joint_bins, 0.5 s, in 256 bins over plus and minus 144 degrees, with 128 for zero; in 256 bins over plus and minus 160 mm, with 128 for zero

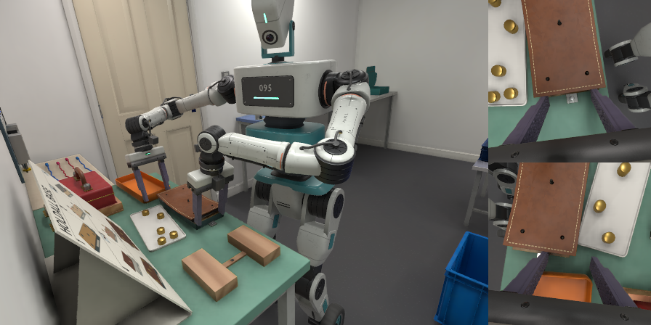R joints 45 70 -52 108 -94 80 -50, 418 -316 857, 4 24 -97, 99 -15 1, 76. L joints 65 15 -76 95 -108 86 -23, 410 -41 855, -4 -23 -97, -99 16 0, 76. Torso joints 366. Base. Camera 874 517 1281, -71 -62 -34, -63 77 -7

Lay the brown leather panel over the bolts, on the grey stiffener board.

128 128 128 128 128 128 128 152 128 129 128 129 128 128 128 152 128 128 128 128
